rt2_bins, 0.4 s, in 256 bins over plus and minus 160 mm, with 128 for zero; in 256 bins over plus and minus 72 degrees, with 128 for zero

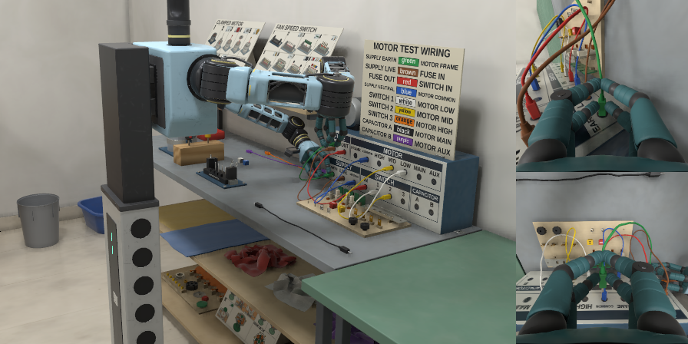R 473 -122 1019, 0 0 -100, -7 100 0, 0, tips 18 -4 130, 19 6 130, -19 12 131, -19 -9 131. L 575 68 860, 6 -83 -56, -1 56 -83, 0, tips 18 4 131, 19 -6 131, -19 -11 130, -19 12 130. Base. Camera -537 -1624 1437, 44 86 -27, 89 -45 1

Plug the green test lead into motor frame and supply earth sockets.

0 148 148 115 134 129 129 255 128 128 128 128 128 128 128 128 128 128 128 128 116 136 134 128 128 128 209 128 142 132 128 113 133 128 113 134 128 142 134 128 128 128
